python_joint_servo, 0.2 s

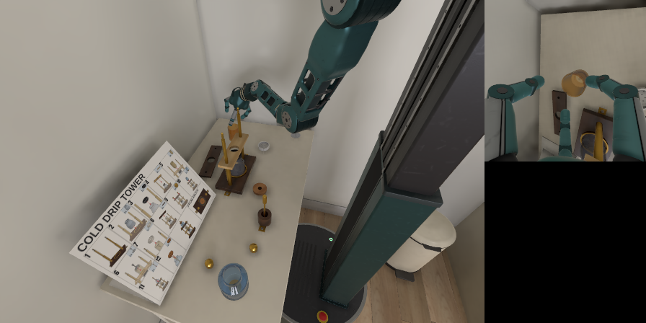R joints 46 15 76 43 -35 135, 502 -327 870, 41 -11 -90, -83 36 -43, 76, tips 0 -47 152, 40 23 153, -40 23 153. Torso joints 768. Base. Camera 94 513 1474, 30 -65 -70, -93 -36 -7
arm.servo_j([0.801, 0.261, 1.318, 0.743, -0.615, 2.361])
arm.gripper.move(0.076)
arm.move_thumb(0.000, -0.047, 0.152)
arm.move_index(0.040, 0.023, 0.153)
arm.move_middle(-0.040, 0.023, 0.153)
torso.move(0.768)
base.move(0.000, 0.000, 0.000)

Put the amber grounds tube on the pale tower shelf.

arm.servo_j([0.781, 0.276, 1.219, 0.813, -0.522, 2.290])
